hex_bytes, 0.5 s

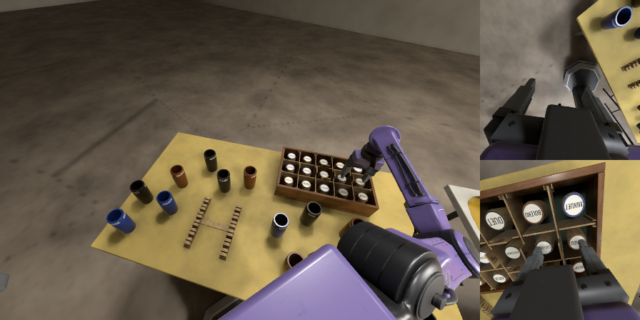R 466 606 444, 0 100 0, 96 0 -27, 72. L -489 400 27, 0 100 0, 87 0 48, 94. Base. Head -29 49. Camera 702, 0 75 66, 100 0 0

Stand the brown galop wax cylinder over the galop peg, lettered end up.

6FA34064C8088B48033BE800800800800800800000800800800800800
